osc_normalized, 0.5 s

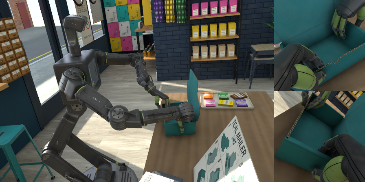R 571 -228 855, -1 13 -99, 12 98 12, 19, tips 16 33 123, 21 66 125, 4 69 125, -12 72 121, -27 72 109. L 480 -76 884, -3 -38 -92, -99 15 -3, 0, tips 19 -45 122, 23 -57 125, 4 -55 123, -12 -53 121, -27 -54 109. Base. Camera 454 -1209 1523, -9 91 -40, 99 4 -12

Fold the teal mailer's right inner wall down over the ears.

[0.001, -0.001, 0.019, 0.107, 0.004, -0.008, 0.93, 0.006, 0.043, -0.026, -0.005, -0.025, -0.008, -0.001, -0.009, -0.006, 0.000, -0.007, -0.006, 0.001, -0.012, 0.000, 0.000, 0.000, 0.000, 0.000, 0.000, 0.000, 1.00, 0.000, 0.000, 0.000, 0.000, 0.000, 0.000, 0.000, 0.000, 0.000, 0.000, 0.000, 0.000, 0.000, 0.000, 0.000, 0.000, 0.000, 0.000]
